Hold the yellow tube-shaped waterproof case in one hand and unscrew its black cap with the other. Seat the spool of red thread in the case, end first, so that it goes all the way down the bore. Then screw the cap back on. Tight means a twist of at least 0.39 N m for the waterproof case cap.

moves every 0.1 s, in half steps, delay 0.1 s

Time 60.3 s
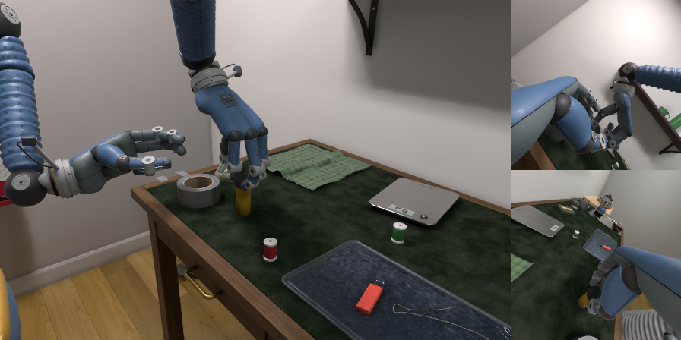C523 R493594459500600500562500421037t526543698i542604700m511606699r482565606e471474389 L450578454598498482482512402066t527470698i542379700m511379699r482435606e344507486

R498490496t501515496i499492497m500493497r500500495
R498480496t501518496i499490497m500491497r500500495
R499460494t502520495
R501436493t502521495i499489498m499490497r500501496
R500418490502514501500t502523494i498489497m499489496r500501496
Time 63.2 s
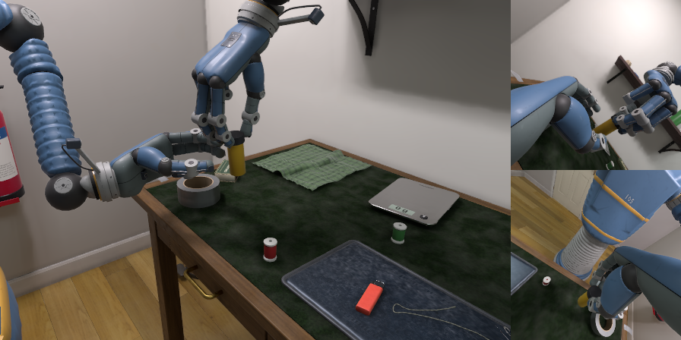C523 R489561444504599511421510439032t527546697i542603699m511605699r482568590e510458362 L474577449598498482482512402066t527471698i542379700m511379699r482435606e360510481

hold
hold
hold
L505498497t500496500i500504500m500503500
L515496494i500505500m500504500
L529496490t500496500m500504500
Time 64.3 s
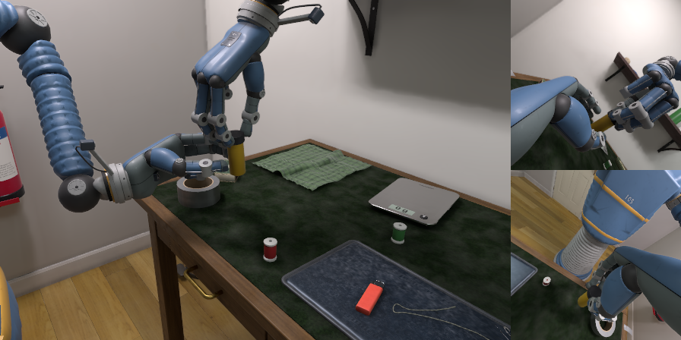C523 R489561444504599511421510439032t527546697i542603699m511605699r482568590e510458362 L483577447598498481482512402052t527465698i542387700m511387699r482435606e365511478

L514496493t500497500i500504500m500504500
Lt500496500i500504500m500504500
Li500504500m500504500
Lt500496500i500504500m500504500
Lt500496500i500504500m500504500
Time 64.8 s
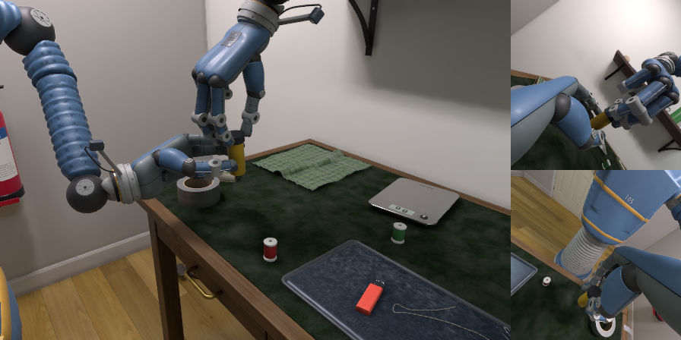C523 R489561444504599511421510439032t527546697i542603699m511605699r482568590e510458362 L487577446598498482482512402041t526460698i542394700m511393699r482435606e368511477

Lt500496500i500505500m500504500
Lt500496500i500499500m500504500
Lt500501500m500504500
R500498497501500498500 Lt500495499i500504499m500501499
Lt501483496i499511498m500507497r500500496
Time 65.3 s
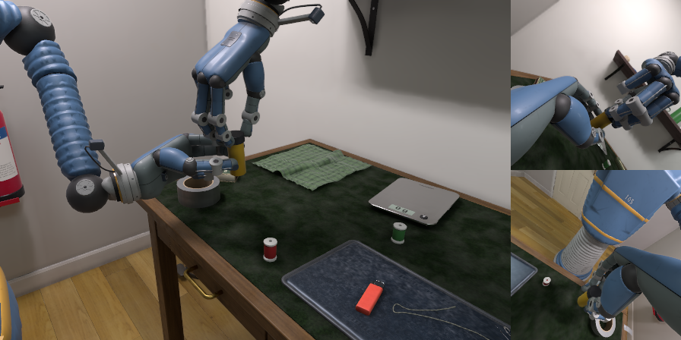C523 R489561444504599511421510439032t527546697i542603699m511605699r482568590e510458362 L487577446598498482482512402035t527457698i542395700m511398700r482435606e368511477

Rm499485494r500501499 Lt502471492i498516496m499512495r500500495
R500496497500498500500 Lt503469491i498516496m499514495r500500495
R500496497501486498500 Li498517495m499515494r500500495
R498496499500470497500 Lr500500495
R496496499498446493500 Lr500499495
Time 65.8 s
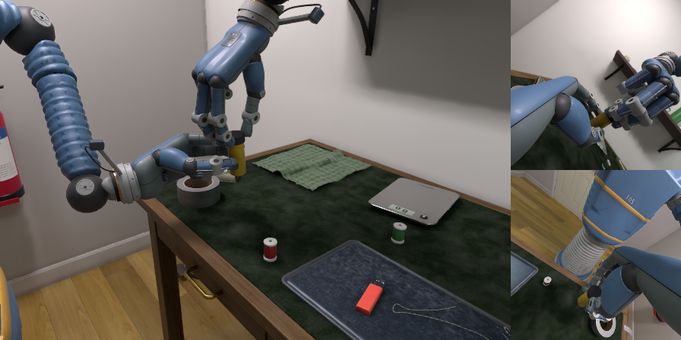C523 R490561444504599511423510437032t527546697i542603699m510605699r482569590e510458362 L487577446598498482482512402030t526454698i542398700m511398699r482435600e368511477

R494496501498424490500 Lr500499496
R494496501496398486500 Lt503469490r500499496
R494494501496380483500 Lm499513495r500499496
R494494501494368482500t499529491 L501496496
R494494501494364479500 Lr500498497
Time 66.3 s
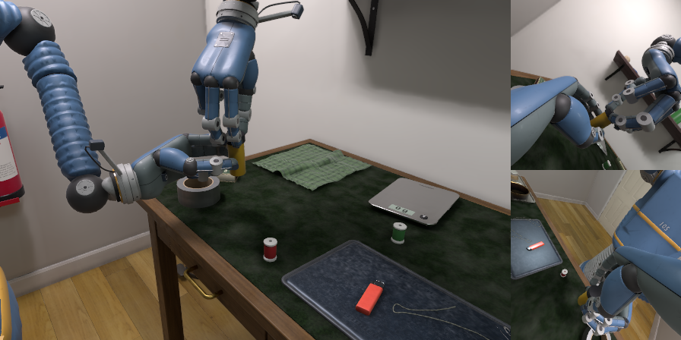C523 R489561444503599512471512405032t529546697i542604699m510604699r482569590e500457370 L487577446598498482482512402030t526454698i542398700m511399699r482434593e368511477

R494494501494362479500
R496494499494362479500
R494494498494362482500
R494494498494362482500
R494494495493364484500
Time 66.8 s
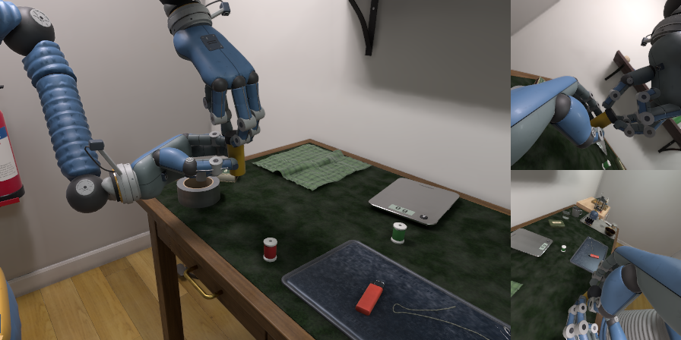C523 R489561445504599512568506427032t526546697i542604699m510604699r482569590e493444371 L486577447598498482482512402030t526454698i542398700m510399699r482432590e368511477

R494494495494364485500
R494494495494364485500
R497494495494364485500
R496494492494366485500
R496494492496366486500
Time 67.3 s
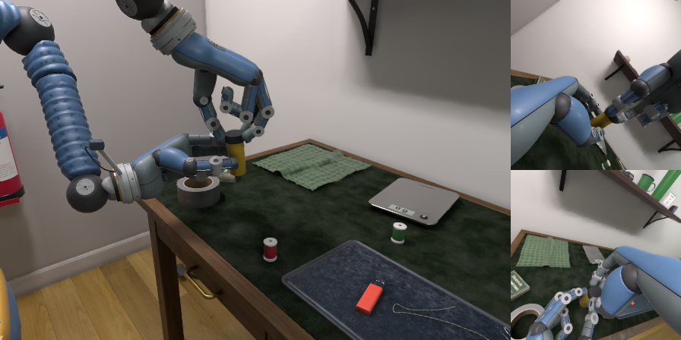C523 R488561445504599511597493522032t526546697i542603699m510605699r482569590e500429357 L487577446598498482482511402030t526454698i542398700m510399699r482432590e368511477

R498496490496370486500
R498496490497374487500e577500387
R499494492498382490500e560502405
R501494493498392490500
R501494496499398492500e519496458
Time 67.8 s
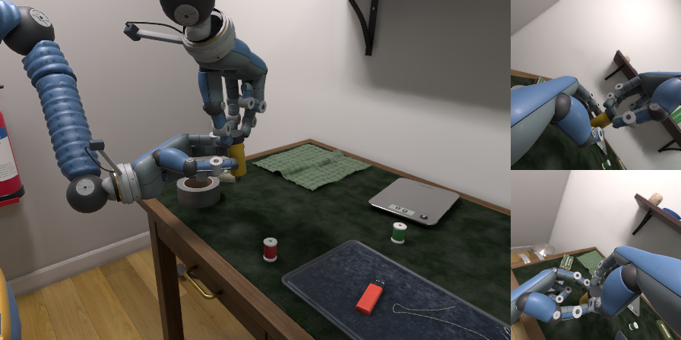C523 R488561443505599510534489593032t525546697i542603699m510605699r482569590e514424334 L487577446598498482482512402030t526454698i542398700m510399699r482432590e368511477

R501494498499402492500
R501494498499404492500
R500492500498404490500e478500539
R500494500498400490500e476514558
R500494500496396489500 Lt505470491i497517495r499499500
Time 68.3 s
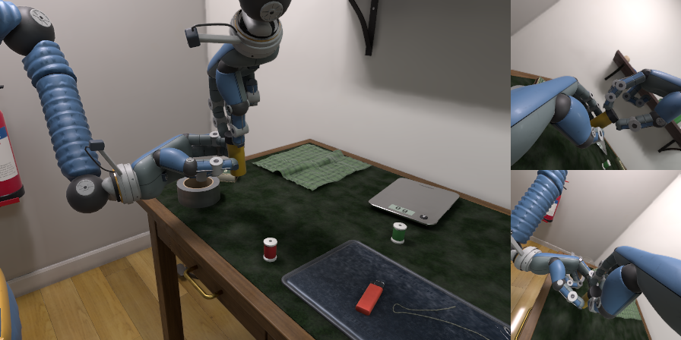C523 R489560443505599511459492591032t525546697i542603699m510605699r482569589e513420331 L487577446598498482482512402030t526454697i542398700m510398699r482432590e368511477

R500494500496392489500
R499494502495390488500
R499496502495384488500e469572607
R497496503493376486500
R496496505493370484500
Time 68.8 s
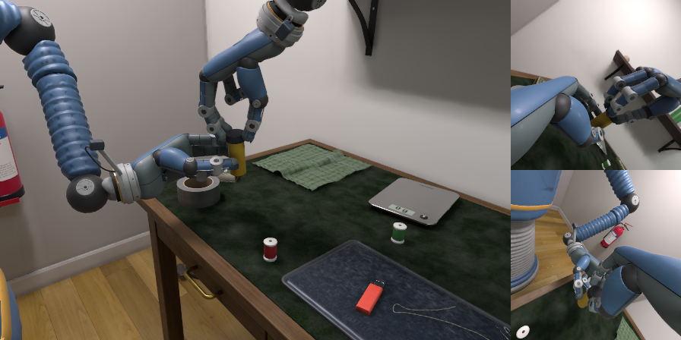C523 R490560443504599512405500530032t525546697i542603699m510605699r482569589e508427346 L487577446598498482482512402030t527454698i542398700m510399699r481431590e368511477

R495496506491366482500
R493496505493376484500
R493494505493394486500
R493492502495422488500
R494488501498448490500
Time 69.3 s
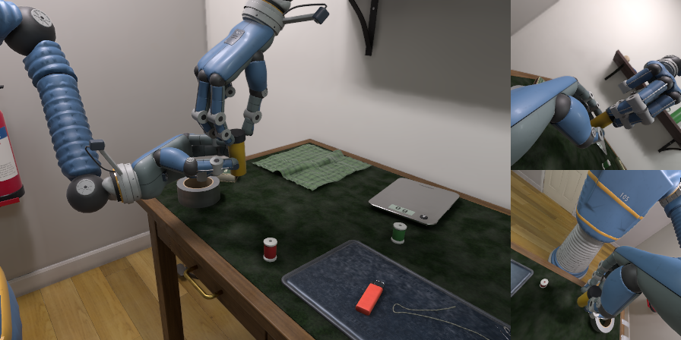C523 R490560444503599512421510439032t526546697i542603699m510605699r482569589e495440367 L487577446598498482482512402030t527454698i542398700m510399699r481431590e368511477

R493490499498472493500t504529491i497486496m500485494
hold
R497496497
R498498499
Rt502523493i498488497m500488495
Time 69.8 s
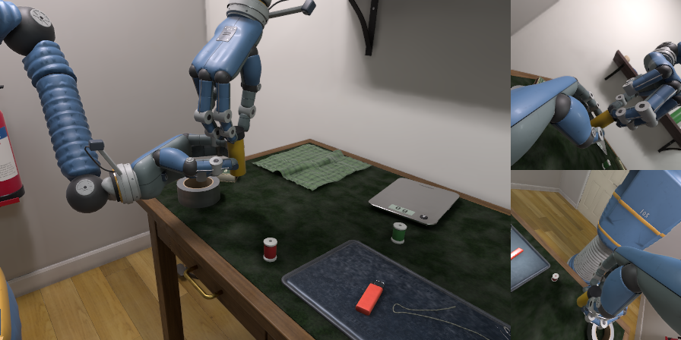C523 R489558444504599511439511421032t526546697i541604699m510605699r482569589e489441372 L487577446598498482482512402030t527454698i541398700m510399699r481431590e368511477

Rt501519495i499490498m500490496
hold
R498496496
R498488496502510501500
R501480493502524504500
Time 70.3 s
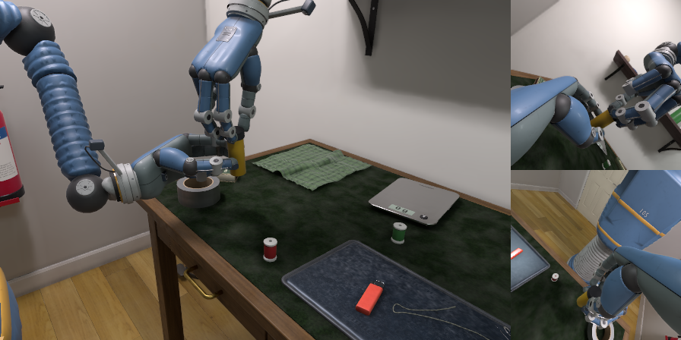C523 R489558444504599511439511422033t526546697i542604700m510605699r482569589e489441372 L487577446598498482482512402030t527454698i541398700m510399699r481431590e368511477

R513468487503546505500
R531462479504568508500t501522494i498489497m500489496e554484454
R561464467502586510500t502525493i498488496m500487495e573480430
R584472458503598513500t502528492i498486496m500486495e588482412
R606482450501604514500t503529491m500485494e598490397
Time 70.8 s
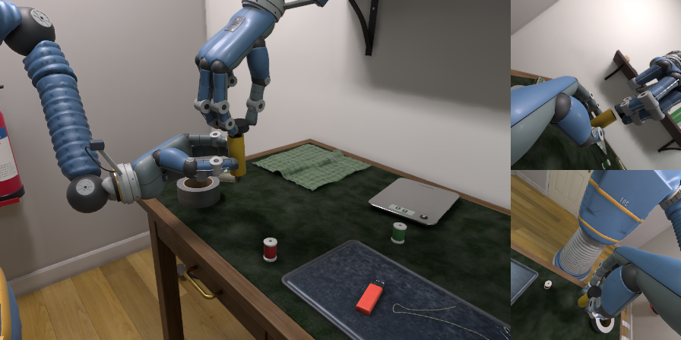C523 R493553442506599511415510449033t526546697i542604700m511605699r482569589e496435364 L487577446598498482482512402030t527454698i541398700m510399699r481431590e368511477

R613492448503606515500e594492389
R606506450501604514500
R588526456503598513500
R558558470501586508500
R531588484498572506500
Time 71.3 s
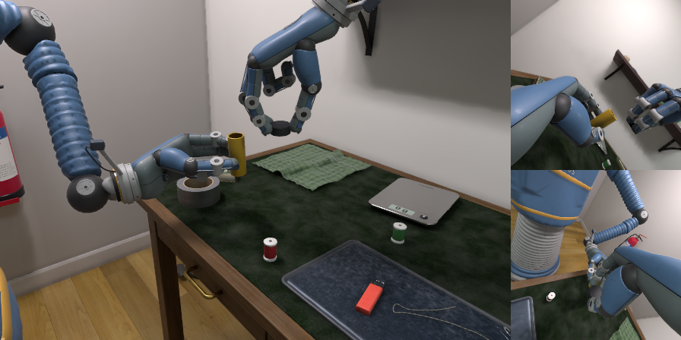C523 R515553433503600508403501523032t526546697i542603699m511605699r482569589e514429340 L487577446598498482482512402030t527454698i541398700m510399699r481431590e368511477

R507614495497564503500
R494628501496560502500 Lt503469490m500513495
R489634501496560502500e525562513
R489634501497560503500e527572514
R489634501499560502500
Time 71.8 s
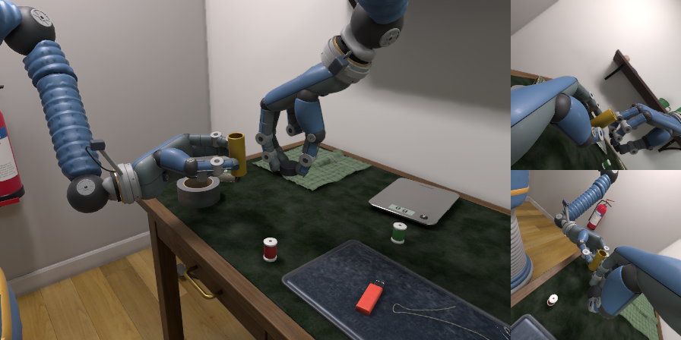C523 R518577431502600503427499568032t526546697i542603699m511605699r482569589e521436335 L487577446598498482482512402030t526454698i541398700m511399699r481431590e368511477

R490632500499560502500
R490622500499554502500
R491606498500546500500
R493582499502530501500
R494560498503514500500
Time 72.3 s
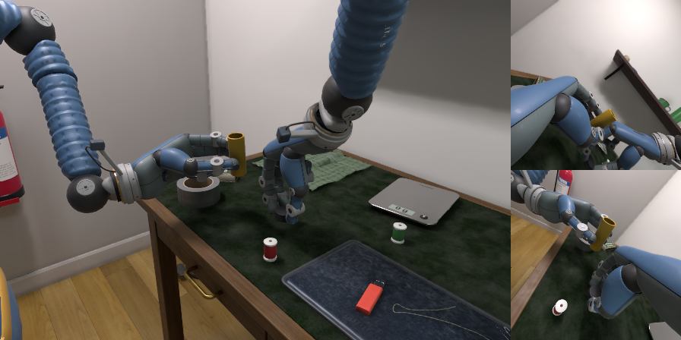C523 R517604432500600499462501592032t526546697i542603699m511605699r482569589e527452336 L487577446598498482482512402030t526454698i541398700m511399699r481431590e368511477

R496538499
R496522499
hold
Rt503524494i498489497m500488496
Rt502520495i498491498m500490497
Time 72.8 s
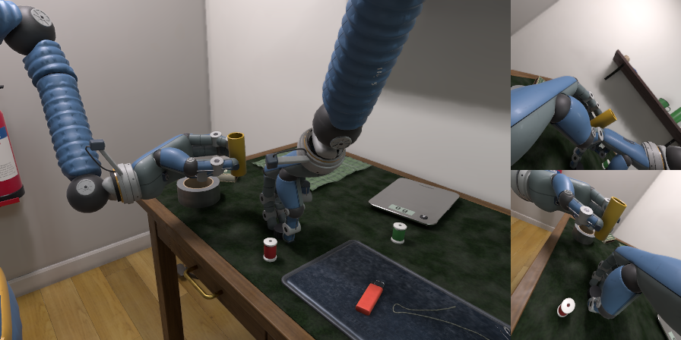C523 R516613432500600500467500595032t526546697i542603699m511605699r482569589e530461335 L487577446598498482482512402030t526454698i541398700m511399699r481431590e368511477

Rm500490496
Ri498490497
hold
hold
hold
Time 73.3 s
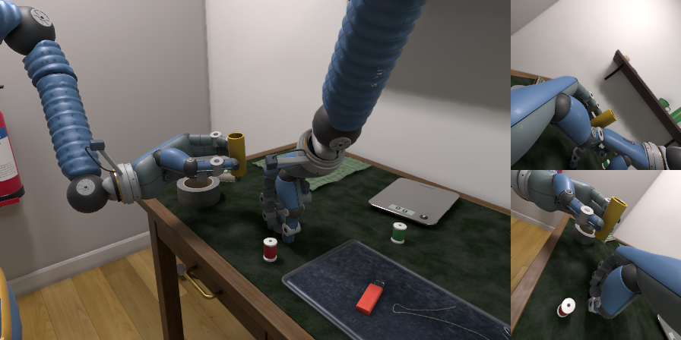C523 R516613432500600500467500594033t526545698i542603699m511605699r482569589e530462334 L487577446598498482482512402030t526454698i541398700m511399699r481431590e368511477

R497496500
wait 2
Rt501511498i499495499m500495499
R498498499500498500500t500499500i500499500m500499500
R498498499500496500500t500499500i500502500m500502500
Rt500498500i500503500m500503500
R497498500500496500500t500497500i500504500m500504500
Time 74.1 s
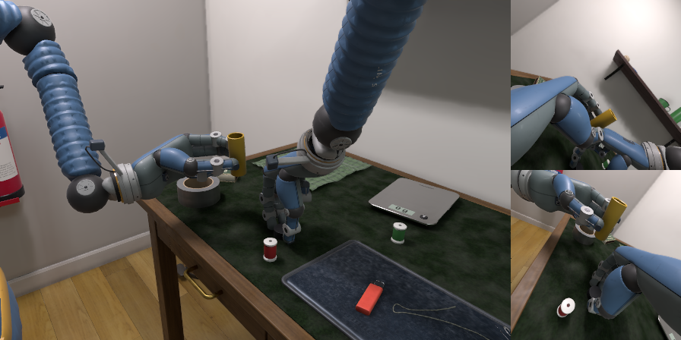C523 R516613432499600500466500594036t526543698i542604700m511606699r482569589e530462335 L487577446598498482482512402030t526454698i541398700m511399699r481431590e368511477

R497496500498496499500t500492500i500509500m500508500r500498504
R497488497t500490500i500508500m500508500r500498508
R497476497501498498500t500491500m500505500r500498508
R497456495501494498500t500497500r500499509
R495440491500484500500t500501500r500499508
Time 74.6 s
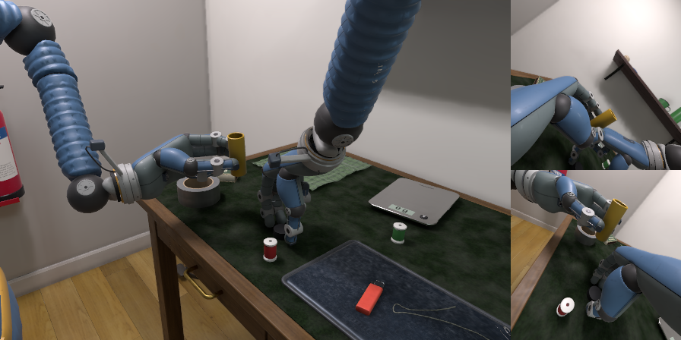C523 R516612432500600500464500593055t526534698i542614700m512615699r482567597e529460336 L487577446598498482482512402030t526454698i541398700m511399699r481431590e368511477

R490430481500454500500r500498507e472454531
R488428474500424500500e467466543
R482436465497404500500r500499502
R480448455496396499500r500500501
R477468443496396499500
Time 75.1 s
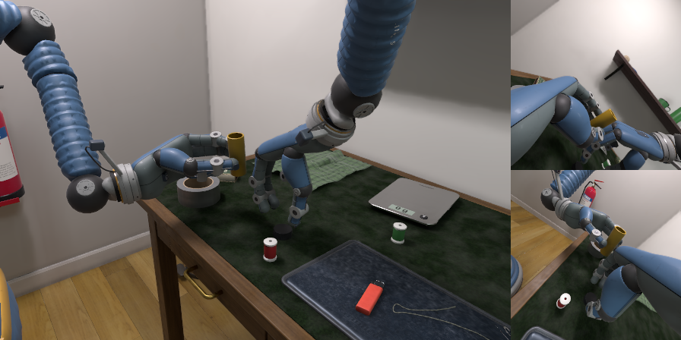C523 R514599428500600502432498573055t526534698i542614700m512615699r482564606e526451337 L487577446598498482482512402030t526454698i541398700m511399699r481431590e368511477

R475484436496398499500
R474498434496410499500
R475504443496426499500
R480506458496454499500
R486506473
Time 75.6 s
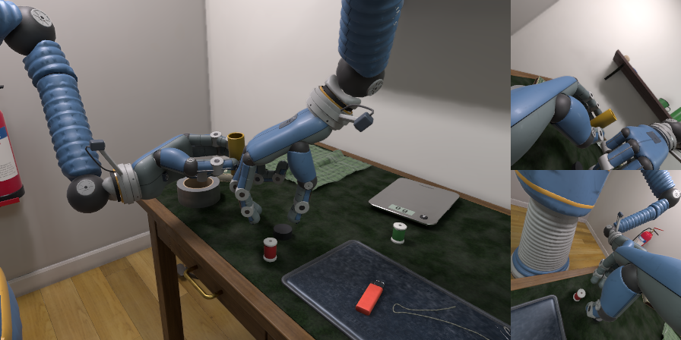C523 R510595416500600502401500511055t526534698i542615700m512615699r482565606e522452345 L487577446598498482482512402030t526454698i541398700m511399699r481431590e368511477

R491502485
hold
hold
R498498499
hold
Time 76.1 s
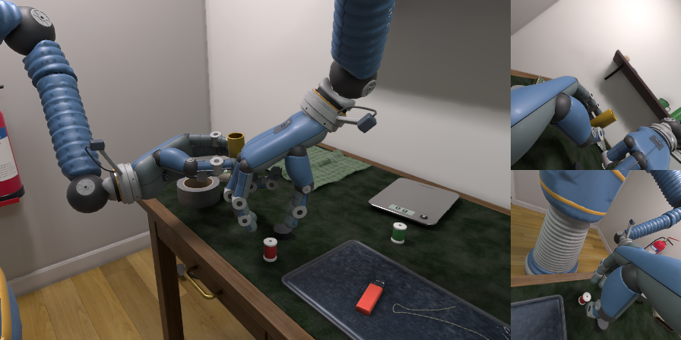C523 R508596413500600500400500501055t526534698i542615700m511615699r482565606e521452346 L487577446598498482482512402030t526454698i541398700m511399699r481431590e368511477

hold
hold
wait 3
R498504496t500505500i500495500m500496500
R498512493
R498528490t500505500i500495500m500496500
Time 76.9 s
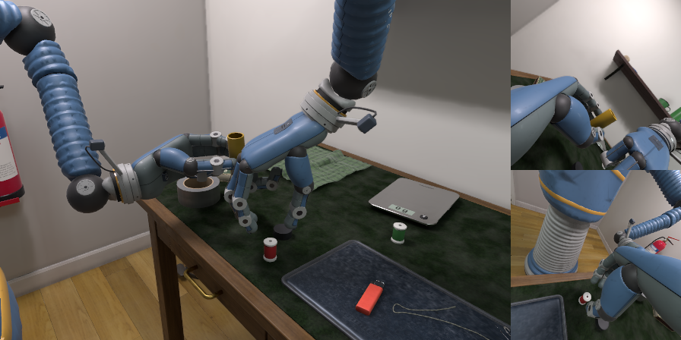C523 R508597412500600500400500502050t526537698i542612700m511613699r482565606e521453346 L487577446598498482482512402030t526454698i541398700m511399699r481431590e368511477

R498538490t500504500i500496500m500496500e499542520
R498542490t500499500i500499500m500501500
R497538495t501507498i499496499m499497499r500500498
R498524496500500500500t500502500i500499500m500498500r500500501
R498512499t500507499i500497500m500496500r500500499
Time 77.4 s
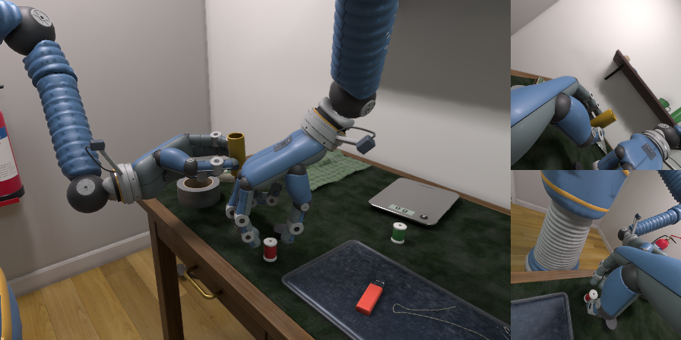C523 R508605411500600500400500502039t527543697i541607699m511609699r482565605e521458348 L487577446598498482482512402030t526454698i541398700m511399699r481431590e368511477

Rt501514497i499493498m500494498r500501496
Rt500498501i500501501m500500501r500500501
Ri500503500r500500502
Ri501505501
hold
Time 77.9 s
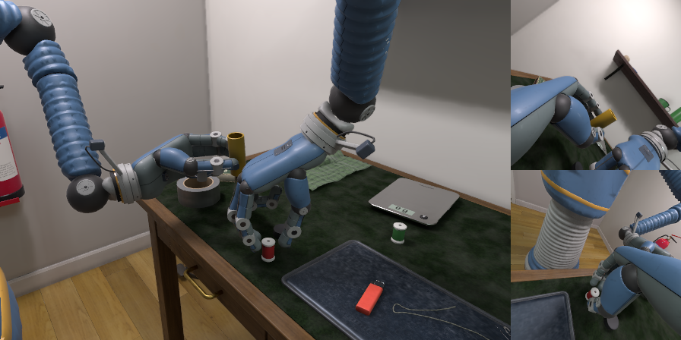C523 R508607411500600500400500502037t527544698i541606699m511607700r482565606e522460348 L487577446598498482482512402030t526454698i541398700m511399699r481431590e368511477

Rt500505500i500497501m500495500
Rt500507500
Rt500507500i500495500m500494500
Rt500505500i500493500m500495500
Rt500505500i500493500m500495500
Rt499505500i500494500m500494500
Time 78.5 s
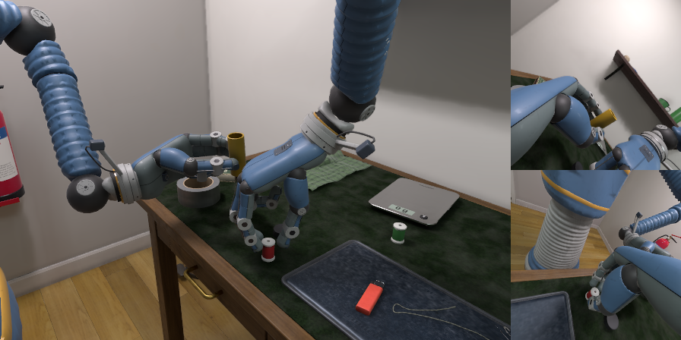C523 R508607411500600500400500502026t527550698i542602700m511601700r482565606e522460348 L487577446598498482482512402030t526454698i541398700m511399699r481431590e368511477

Rt499505500i500493500m500494500
Rt500502499i500497499m500499499
Rt501506498i500497499m500499499r500500498
Rt501510497i499497498m500498498r500500495 Lt504470491i498518494m499512496
Rt501510497i499496498m499496498
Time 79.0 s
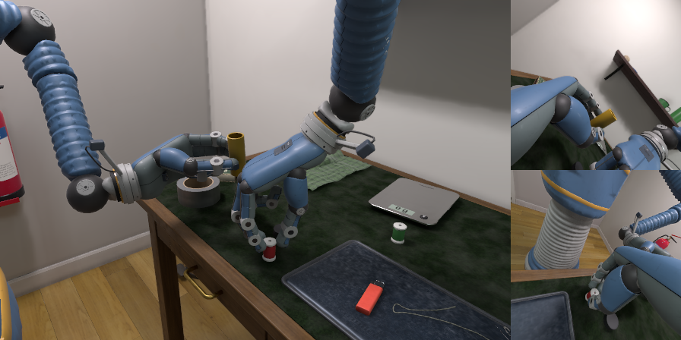C523 R508607411500600500400500502019t526552698i542596700m511597700r482565606e522460348 L487577446598498482482512402030t526454698i541398700m511399699r481431590e368511477

R497486497t501510497i499495498m499495498r500500495
R497472497r500500495
R498448499t501509498i499494499
R497426500500502500500r500501496
R492406506500508500500r500501496
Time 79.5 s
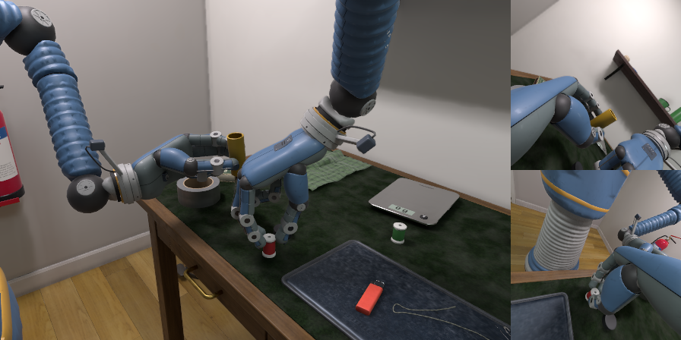C523 R508603411500600500400500502018t527553698i542596700m511597699r482565598e522457347 L487577446598498482482512402030t526454698i542399700m511399699r481431590e368511477

R489392514502518501500
R481384526502538501500r500501496
R476382535504556501500e493416452
R471380541506568502500r500502497e489410444
R468378541507570504500e483408442
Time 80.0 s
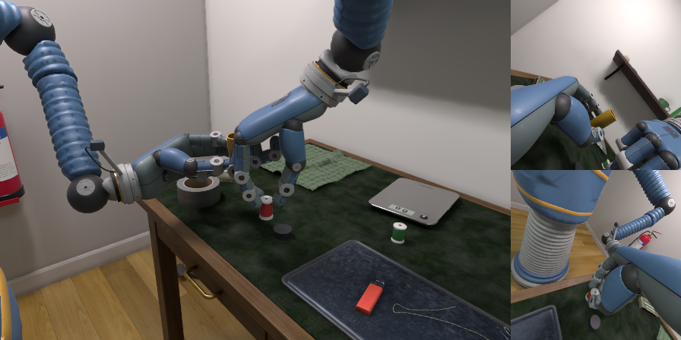C523 R506582415501600502402500521018t526553698i542596700m511596699r482567592e520439338 L487577446598498482482512402030t526454698i542399700m511399699r481431590e368511477

R466376544507570504500e476410441
R467378546507570504500e468412448
R465384549507572504500
R464396553507572504500
R456422562509570502500
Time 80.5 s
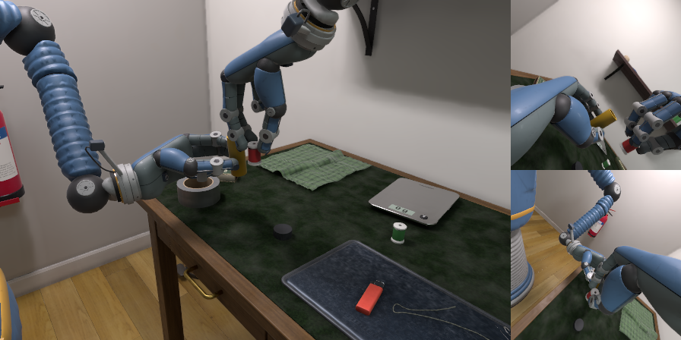C523 R499556425502600506427497568018t526553698i542596700m511596699r482568591e514416325 L487577446598498482482512402030t526454698i542399700m511399699r481431590e368511477

R453452570510566503500
R454482568509552502500
R459502559509536502500
R470510543507518501500
R481510526
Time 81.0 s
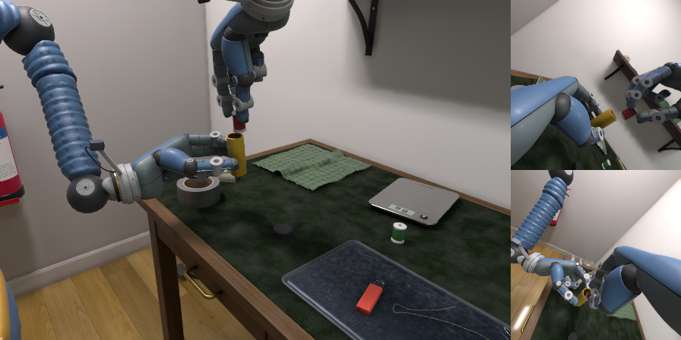C523 R491546439504599510464493593018t526553698i542596700m511596699r482568591e506407325 L487577446598498482482512402030t526454698i542399700m511399699r481431590e368511477

R491504511
hold
hold
hold
hold
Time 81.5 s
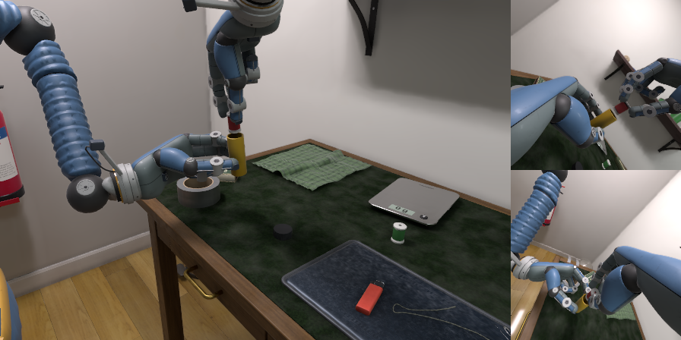C523 R488548442504599511467490594018t526553698i542596700m511596699r482568591e507410326 L487577446598498482482512402030t526454698i542399700m511399699r481431590e368511477

hold
hold
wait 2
R498500496
R499506494
R499512494
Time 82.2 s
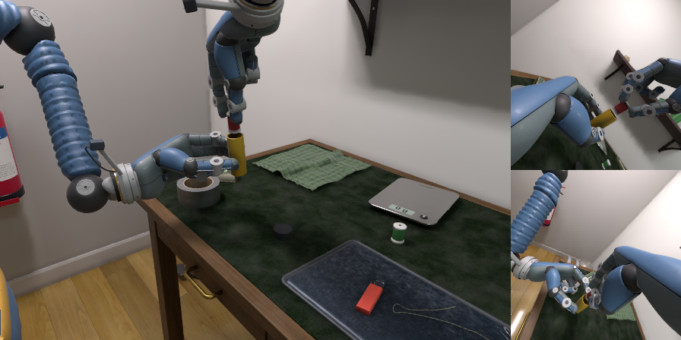C523 R488548442504599512467490594018t526553698i542596700m511596699r482568591e508410326 L487577446598498482482512402030t526454698i542399700m511399699r481431590e368511477

R499520494
R500526497t502510498m500497499r499501499
R501530498
R502528501
R500522500 Lt505470491i497518494
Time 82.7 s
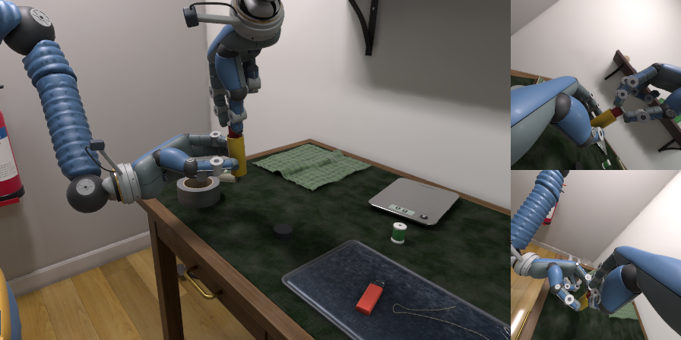C523 R489554442504599512467490594018t527553698i542596700m511597699r481569590e511414327 L487577446598498482482512402030t526454698i542399700m511399699r481431590e368511477

R500514500
R498506499
hold
hold
hold
Rt501507498i499495498m500498499
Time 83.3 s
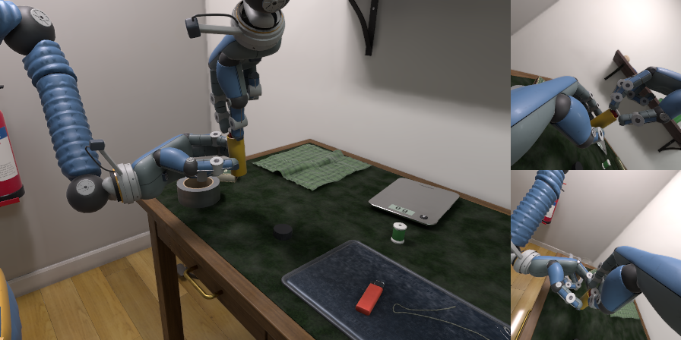C523 R489557442504599512467490594018t527553698i542596700m511597699r481569590e514418327 L487577446598498482482512402030t527454698i542399700m511399699r481431590e368511477

R497498497500498500500t500502500i500498500m500499500
R498498499500496500500t500499500i500501500m500501500
Rt500498500i500502500m500502500
R498498499500496500500t500497500i500504500m500504500
R497496497500496500500t500496500i500505500m500505500
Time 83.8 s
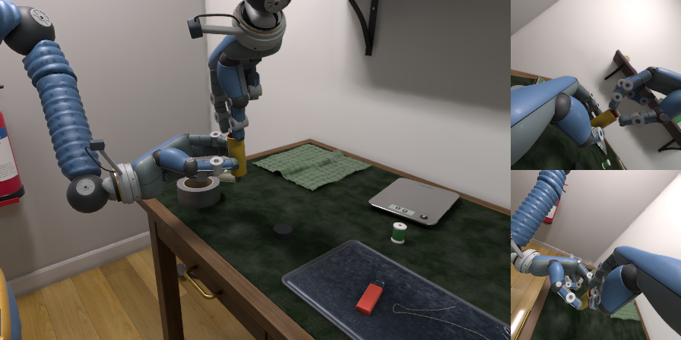C523 R489557442504599512465490593022t526551699i542598700m511598700r481569590e514418327 L487577446598498482482512402030t527454698i542399700m511399699r481431590e368511477

R498490496t500489500i500512500m500511500r501497507
R505480494t500483499i500518499m500518500r501495510
R524470486498500499500t500482499i500518499m500517500r501497512
R546468481497502500500r500499509
R574478473494502501500r500500506
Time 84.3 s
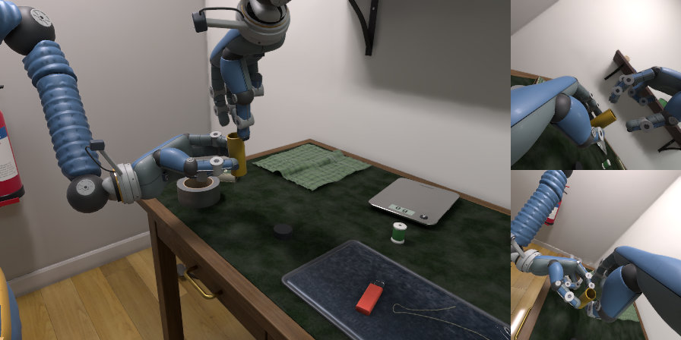C523 R491554441504599512464490593061t526532698i542618699m511619700r482565601e513416326 L487577446598498482482512402030t527454698i542399700m511399699r481431590e368511477

R594496468493504502500r500500504e497498500
R595528469493504502500e511522512
R578560474493504502500e525546523
R555594480493504502500e538572536
R536618488492504501500e544592544
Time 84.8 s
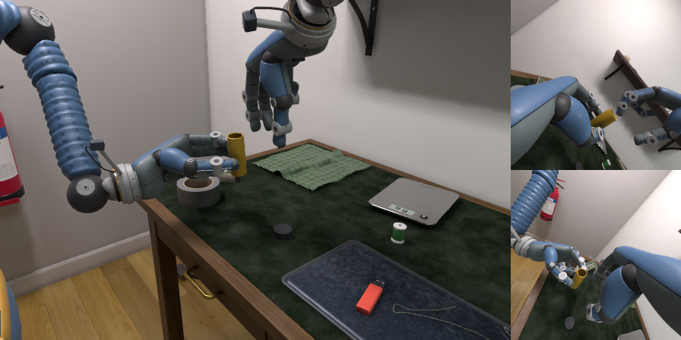C523 R509558435501600507466494594067t526528698i542621699m511621700r482565606e514416324 L487577446598498482482512402030t527454698i542399700m511399699r481431590e368511477

R526632490493504499500t500501500e546606545
R522636492493502499500
R522634492
R519628492497500500500
R515610494497502500500
